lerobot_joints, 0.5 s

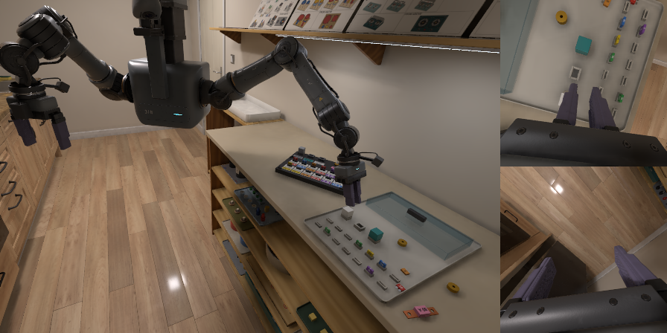R joints 136 5 -132 70 -75 55 145, 565 -113 279, 0 0 -100, 0 100 0, 94. L joints -21 130 -34 83 -18 24 -29, 411 767 102, 29 25 -93, 66 -75 0, 22. Torso joints 600. Base. Camera 1123 503 572, -88 -9 -47, -13 99 5
{"right_j1.pos": 135.8, "right_j2.pos": 5.1, "right_j3.pos": -132.2, "right_j4.pos": 70.1, "right_j5.pos": -74.8, "right_j6.pos": 54.5, "right_j7.pos": 144.7, "right_grip.pos": 100, "left_j1.pos": -20.6, "left_j2.pos": 129.8, "left_j3.pos": -34.5, "left_j4.pos": 82.9, "left_j5.pos": -17.8, "left_j6.pos": 24.2, "left_j7.pos": -28.8, "left_grip.pos": 23, "t1.pos": 599.7, "forward.pos": 0.0, "left.pos": 0.0, "turn_left.pos": 0.0}

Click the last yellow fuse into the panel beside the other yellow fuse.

{"right_j1.pos": 135.8, "right_j2.pos": 5.3, "right_j3.pos": -132.1, "right_j4.pos": 70.2, "right_j5.pos": -74.8, "right_j6.pos": 54.5, "right_j7.pos": 144.8, "right_grip.pos": 100, "left_j1.pos": -47.2, "left_j2.pos": 124.4, "left_j3.pos": -12.1, "left_j4.pos": 63.2, "left_j5.pos": -8.7, "left_j6.pos": 16.1, "left_j7.pos": -30.4, "left_grip.pos": 23, "t1.pos": 599.7, "forward.pos": 0.0, "left.pos": 0.0, "turn_left.pos": 0.0}
